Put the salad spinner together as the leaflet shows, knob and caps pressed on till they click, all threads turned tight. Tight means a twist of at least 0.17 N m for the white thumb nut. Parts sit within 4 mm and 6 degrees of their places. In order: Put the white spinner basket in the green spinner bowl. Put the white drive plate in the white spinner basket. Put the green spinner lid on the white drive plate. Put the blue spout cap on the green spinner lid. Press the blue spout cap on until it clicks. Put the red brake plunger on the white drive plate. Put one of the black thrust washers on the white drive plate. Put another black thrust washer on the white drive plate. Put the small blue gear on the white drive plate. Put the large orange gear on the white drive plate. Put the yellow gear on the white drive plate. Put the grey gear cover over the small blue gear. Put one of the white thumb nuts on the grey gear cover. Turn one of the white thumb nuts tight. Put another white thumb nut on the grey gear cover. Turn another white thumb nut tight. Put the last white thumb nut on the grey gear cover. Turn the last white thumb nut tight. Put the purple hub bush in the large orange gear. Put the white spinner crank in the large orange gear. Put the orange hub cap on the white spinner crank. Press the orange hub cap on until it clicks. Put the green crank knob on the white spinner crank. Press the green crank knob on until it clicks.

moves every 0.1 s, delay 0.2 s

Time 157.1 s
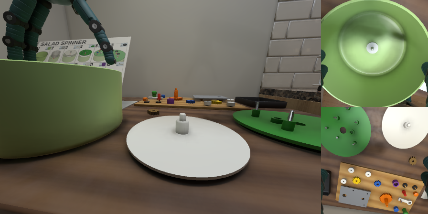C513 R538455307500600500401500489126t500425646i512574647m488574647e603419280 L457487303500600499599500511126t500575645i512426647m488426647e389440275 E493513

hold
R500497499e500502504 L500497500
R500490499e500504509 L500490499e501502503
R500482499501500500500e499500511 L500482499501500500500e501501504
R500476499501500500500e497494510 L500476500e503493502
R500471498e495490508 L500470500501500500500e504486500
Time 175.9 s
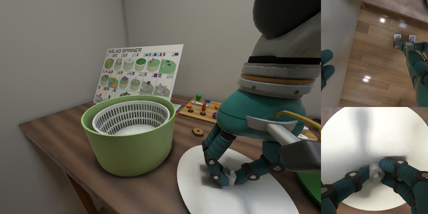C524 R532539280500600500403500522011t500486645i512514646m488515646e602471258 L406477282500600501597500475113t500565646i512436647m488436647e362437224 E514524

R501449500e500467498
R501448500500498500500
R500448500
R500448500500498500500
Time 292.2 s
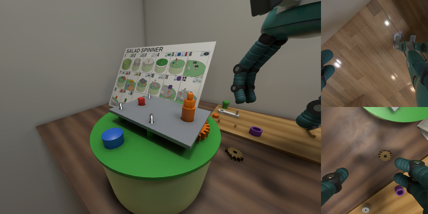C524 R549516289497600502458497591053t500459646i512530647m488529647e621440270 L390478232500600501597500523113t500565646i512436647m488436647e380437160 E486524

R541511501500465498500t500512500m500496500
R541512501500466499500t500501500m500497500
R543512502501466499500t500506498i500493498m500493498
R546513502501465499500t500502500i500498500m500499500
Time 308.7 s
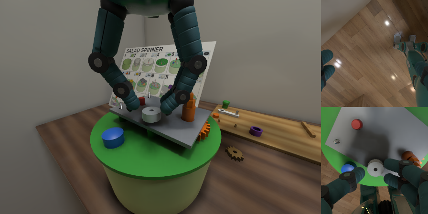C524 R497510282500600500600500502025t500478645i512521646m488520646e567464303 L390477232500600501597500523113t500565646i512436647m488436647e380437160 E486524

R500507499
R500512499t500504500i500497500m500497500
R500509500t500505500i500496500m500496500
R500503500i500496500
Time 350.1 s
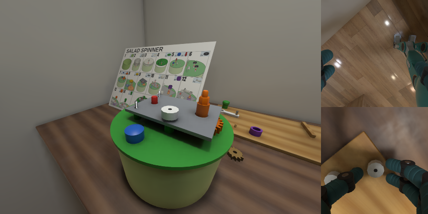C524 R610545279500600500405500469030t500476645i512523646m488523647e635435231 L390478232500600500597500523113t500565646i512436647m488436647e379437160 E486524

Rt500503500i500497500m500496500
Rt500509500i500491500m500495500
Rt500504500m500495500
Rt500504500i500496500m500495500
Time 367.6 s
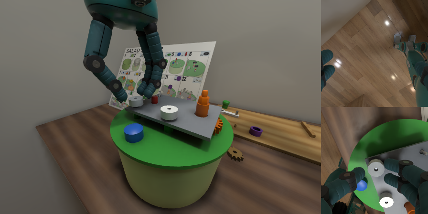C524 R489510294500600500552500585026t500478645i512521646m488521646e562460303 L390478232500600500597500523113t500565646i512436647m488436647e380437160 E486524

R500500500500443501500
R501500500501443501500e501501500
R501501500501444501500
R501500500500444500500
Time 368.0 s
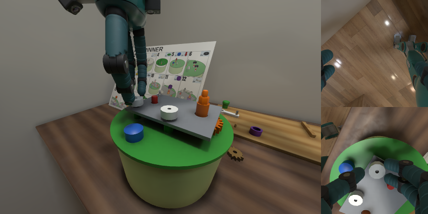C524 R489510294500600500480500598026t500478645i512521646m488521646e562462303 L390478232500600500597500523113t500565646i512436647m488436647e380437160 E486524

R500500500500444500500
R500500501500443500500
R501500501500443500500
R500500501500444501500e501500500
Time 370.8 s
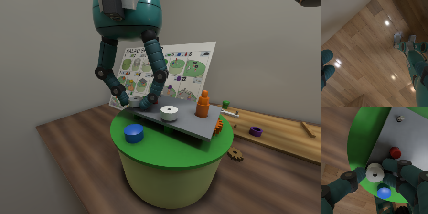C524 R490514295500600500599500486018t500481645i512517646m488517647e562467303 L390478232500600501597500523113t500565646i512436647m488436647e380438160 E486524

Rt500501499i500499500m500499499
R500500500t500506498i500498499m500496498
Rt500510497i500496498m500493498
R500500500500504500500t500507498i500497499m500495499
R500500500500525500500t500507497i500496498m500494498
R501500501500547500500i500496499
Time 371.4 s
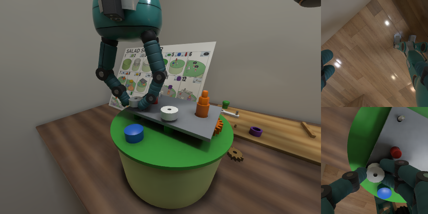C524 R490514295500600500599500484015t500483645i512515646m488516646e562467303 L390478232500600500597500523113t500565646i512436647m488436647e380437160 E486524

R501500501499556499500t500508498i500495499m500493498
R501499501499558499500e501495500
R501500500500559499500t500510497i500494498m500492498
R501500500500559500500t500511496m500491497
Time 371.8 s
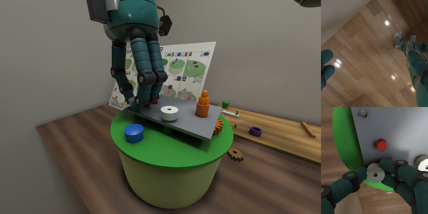C524 R490514295500600500549500413015t500483645i512515646m488515647e562467303 L390478232500600500597500523113t500565646i512436647m488436647e380437160 E486524

R501500500500558500500t500511495i500493497m500490496
R501500500499559500500t500512495i500492497m500489496
R501500500499559499500
R501500500500559499500e501495500
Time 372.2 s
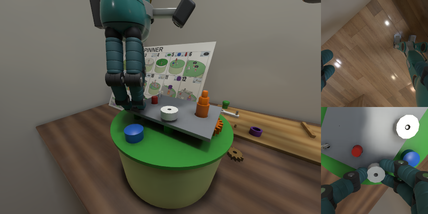C524 R490514295500600500473500404014t500484645i512515646m488515646e563466303 L390478232500600500597500523113t500565646i512436647m488436647e380437160 E486524

R501500499500559499500
R501500499500559500500
R500500500499558500500
R500500500499558500500
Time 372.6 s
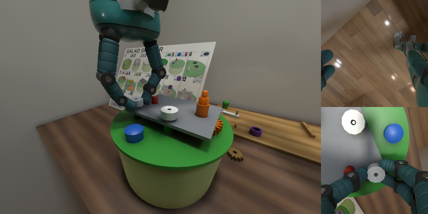C524 R490514295500600500404500471014t500484645i512515646m488515646e563465303 L390478232500600500597500523113t500565646i512436647m488436647e380437160 E486524

R500500499500559499500
R500500499500559499500e500494500
R500500500500559500500
R500500500500559500500
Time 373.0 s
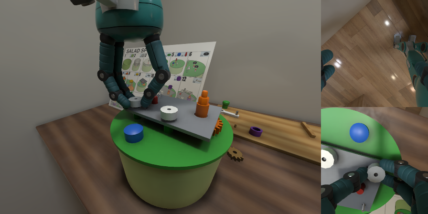C524 R490514294500600500418500557014t500484645i512515646m488515646e563463303 L390478232500600500597500523113t500565646i512436647m488436647e380437160 E486524

R500500500499559500500
R500500500499559500500
R500500500500559499500
R499500500500559499500e499493499
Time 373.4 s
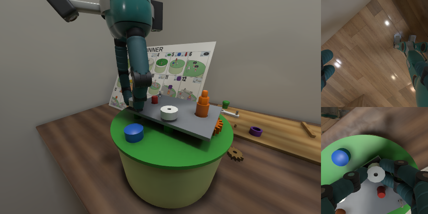C524 R490514294500600500482500598014t500484645i512515646m488515646e563462303 L390478232500600500597500523113t500565646i512436647m488436647e380437160 E486524

R500500501499558500500
R500500501499556500500
R500500501500547499500
R500500500500534499500t500509497i500494498m500492498
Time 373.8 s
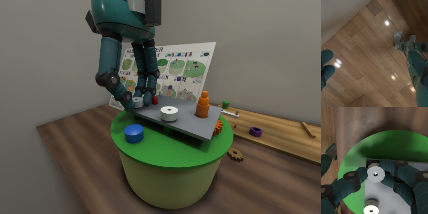C524 R490515295500600500564500577014t500484645i512514646m488515646e563461303 L390478232500600500597500523113t500565646i512436647m488436647e379438160 E486524

R500500500500518500500t500503499i500498499m500497499
Rt500499500i500501500m500501500
Rt500498500i500502500m500502500
Rt500497500i500503500m500503500
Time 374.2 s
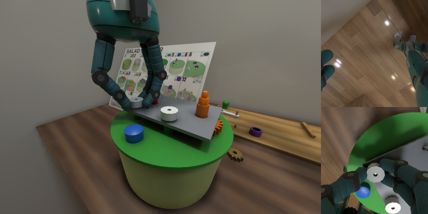C524 R490514295500600500585500553016t500482645i512515646m488515647e563460303 L390478232500600500597500523113t500565646i512436647m488436647e379438160 E486524

Ri500503500m500503500
Rt500498500i500503500
hold
R500499500i500501500
R500493500
R500488500500496500500m500502500
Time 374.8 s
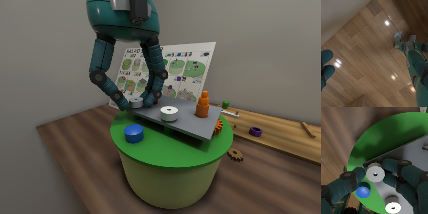C524 R490514295500600500585500553023t500479645i512519646m488519647e563460303 L390478232500600500597500523113t500565646i512436647m488436647e379438160 E486524

R498491498500477500500i500501500
R497497497500455500500t500499500
R498500498500445501500i500502501e497502501
R500500499500444501500
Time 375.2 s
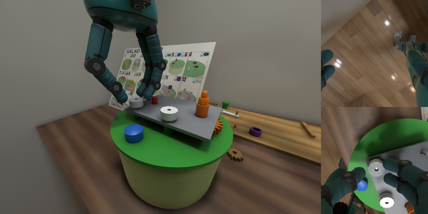C524 R489511294500600500561500579024t500479645i512520646m488520647e562459303 L390478232500600501597500523113t500565646i512436647m488436647e379438160 E486524

R501500500501444500500
R500499500501444501500
R500500500500443501500
R501501500500443500500
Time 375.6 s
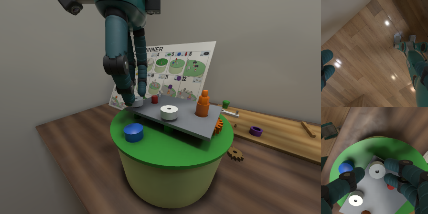C524 R489510294500600500480500598026t500478645i512521647m488521647e562460303 L390477232500600501597500523113t500565646i512436647m488436647e380437160 E486524

R501501501500444500500e500501500
R500500501500444500500
R500499501501444501500
R500500500501444501500
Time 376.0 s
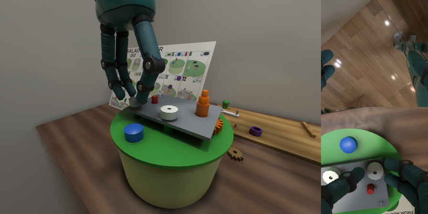C524 R489511294500600500408500539026t500478645i512521647m488521647e562462303 L390478232500600501597500523113t500565646i512436647m488436647e380437160 E486524

R500500500500443500500
R500500501500443500500
R500500501500444500500
R500500501501444500500e499500500
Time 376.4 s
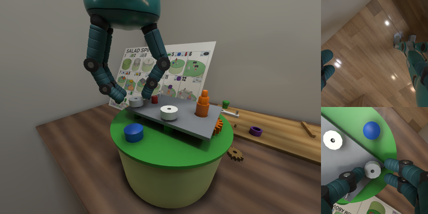C524 R489511294500600500406500466026t500478645i512521647m488521647e562464303 L390478232500600500597500523113t500565646i512436647m488436647e380437160 E486524

R499500500501444501500
R499500500500444501500
R499500500500443500500
R499500501501443500500
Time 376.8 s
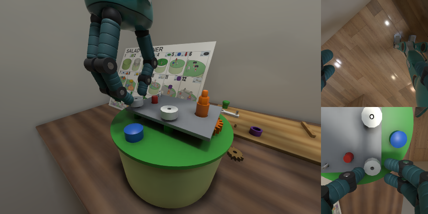C524 R489511294500600500464500407026t500478645i512521647m488521647e561465303 L390478232500600500597500523113t500565646i512436647m488436647e380437160 E486524

R499500500501444500500e500500500
R500500499500444500500
R501500500500443500500
R501501501500443501500
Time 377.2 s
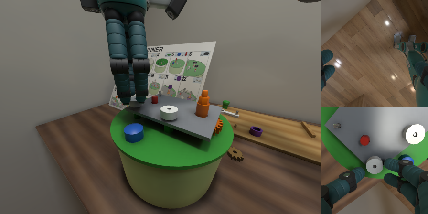C524 R489511294500600500557500418026t500478645i512521647m488521647e561466303 L390478232500600501597500523113t500565646i512436647m488436647e380437160 E486524

R502500501500444501500
R502500501500448500500
R501500500500467500500
R500500500
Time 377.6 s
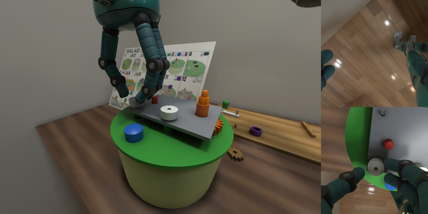C524 R489511295500600500598500482026t500478645i512521647m488521647e561468303 L390478232500600500597500523113t500565646i512436647m488436647e380437160 E486524

hold
hold
R501507500e502500500
R501513500t500504500i500495500m500496500
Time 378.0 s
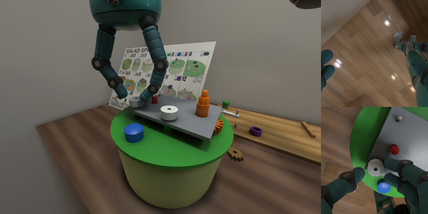C524 R489511295500600500599500486026t500478645i512521647m488521647e561468303 L390478232500600500597500523113t500565646i512436647m488436647e380437160 E486524

R500509500t500505500i500494500m500495500
Ri500494500m500495500
Rt500501500i500499500m500499500
R500500500t500505498i500497498m500497498
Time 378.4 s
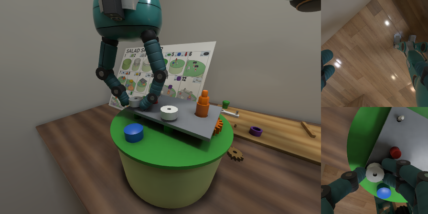C524 R490514295500600500599500486018t500481646i512516647m488517647e562469303 L390478232500600500597500523113t500565646i512436647m488436647e380437160 E486524

Rt500509496i500493497m500493497
R500500500500504500500t500512495i500491496m500491496
R500500501500524500500m500492497
R500500501500546500500t500511496m500491498
R501500501500557500500
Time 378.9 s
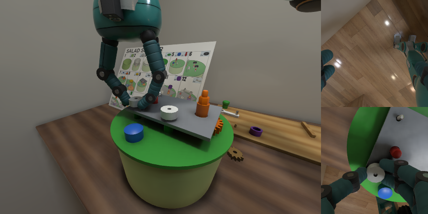C524 R490514295500600500592500461014t500483645i512514646m488515646e562469303 L390478232500600500597500523113t500565646i512436647m488436647e380437160 E486524

R501500500500559500500
R501500500500559499500m500492497
R501500501499559499500
R501500500499559500500
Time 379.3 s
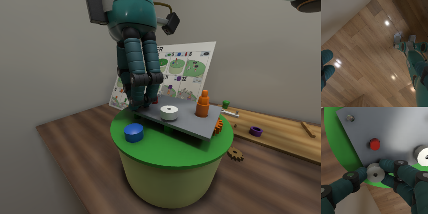C524 R490514295500600500538500408014t500483645i512514646m488515646e562469303 L390478232500600501597500523113t500565646i512436647m488436647e380437160 E486524

R501500500500558500500
R501500500500558499500e501495500
R501500500499559499500
R501500500499559500500
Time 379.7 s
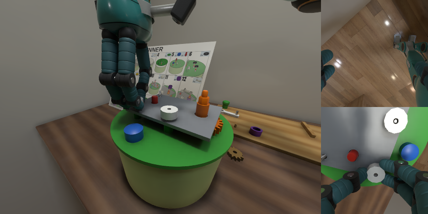C524 R490514295500600500443500418014t500484645i512514646m488515646e563468303 L390478232500600501597500523113t500565646i512436647m488436647e380437160 E486524

R501500500500559500500
R500500500500559499500
R500500499499559499500
R500500499499559500500
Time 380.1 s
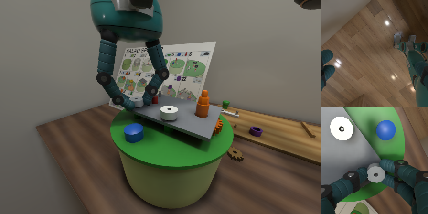C524 R490514295500600500400500493014t500484645i512515646m488515646e563468303 L390478232500600500597500523113t500565646i512436647m488436647e380437160 E486524

R500500499500559500500
R500500500500559500500
R500500500499558500500e500495500
R500500500499558500500
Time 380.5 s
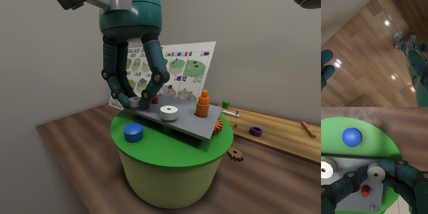C524 R490514295500600501425499566014t500484645i512515646m488515646e563468303 L390478232500600500597500523113t500565646i512436647m488436647e380437160 E486524

R500500500499559499500
R500500500499559499500
R499500500500559500500
R499500500500559500500
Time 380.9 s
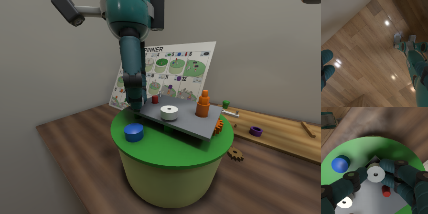C524 R490514295500600500515500599014t500484645i512515646m488515646e563466303 L390478232500600500597500523113t500565646i512436647m488436647e380437160 E486524

R500500500500557500500
R500500500499546500500
R500500500499533500500t500508497i500494499m500494498
R500500500500518500500t500503499i500498499m500498499
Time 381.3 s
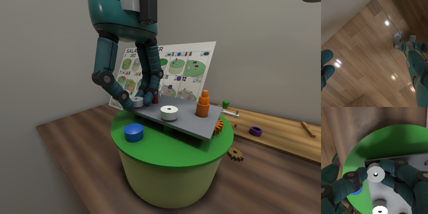C524 R490514295500600500575500566014t500484645i512515646m488515646e563466303 L390478232500600500597500523113t500565646i512436647m488436647e380437160 E486524

R500500500500506500500t500499500i500501500m500501500
Rt500498500i500503500m500502500
Rt500497500i500503500m500503500
hold
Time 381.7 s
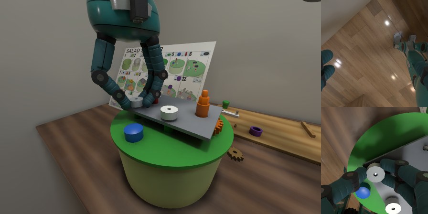C524 R490514295500600500585500553020t500480645i512517646m488518646e563466303 L390478232500600500597500523113t500565646i512436647m488436647e380437160 E486524

Rt500499500i500502500
hold
R500499500
R500493500
R500488500500496500500i500501500m500501500
R498491498500475500500t500499500i500502500m500502500
R497497497501453500500
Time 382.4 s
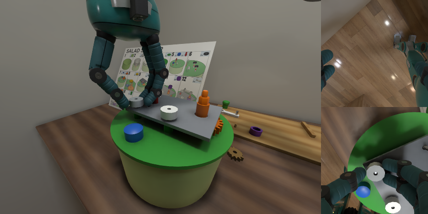C524 R490512295500600500583500555022t500480645i512519646m488519646e562464303 L390478232500600500597500523113t500565646i512436647m488436647e380437160 E486524

R498500498501444500500i500501501m500501501e498500500
R500500500500442500500i500501501m500501501
R501500500500441500500t500499500
R501500500500441501500
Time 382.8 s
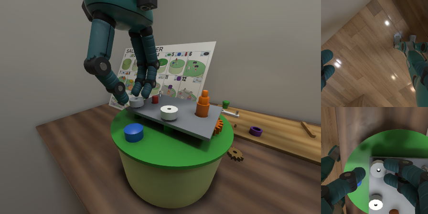C524 R489511294500600500531500595025t500479645i512521646m488521646e561464303 L390478232500600501597500523113t500565646i512436647m488436647e380437160 E486524

R500500500500441501500
R501500500501442500500
R500500500501442500500
R500500501500441500500e501499500
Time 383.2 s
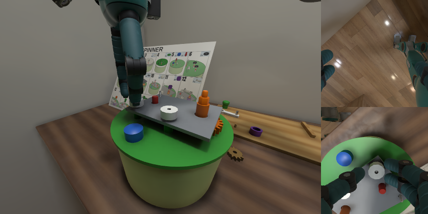C524 R489511294500600500445500583026t500478645i512521647m488521647e561466303 L390478232500600500597500523113t500565646i512436647m488436647e380437160 E486524

R500500501500441500500
R500500501500441501500
R500500501500441501500e501496500
R500500501501441500500e502488500
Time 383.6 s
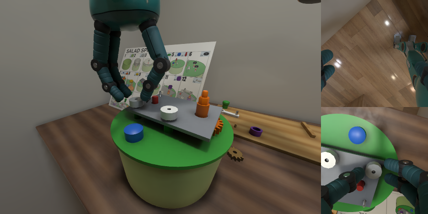C524 R489511294500600500400500498026t500478645i512521647m488521647e561467303 L390478232500600501597500523113t500565646i512436647m488436647e380437160 E486524

R500500500501442500500
R500500500500442500500
R499500501500441500500
R499500501501441501500e500500500
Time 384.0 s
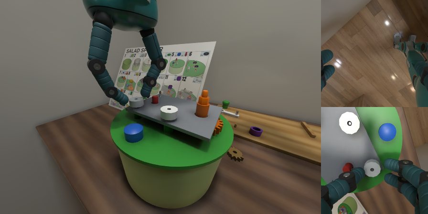C524 R489511294500600500430500428026t500478645i512521647m488521647e562465303 L390478232500600501597500523113t500565646i512436647m488436647e380437160 E486524

R499500500501442501500
R500500500500442500500
R501501500500441500500
R501500501501441501500
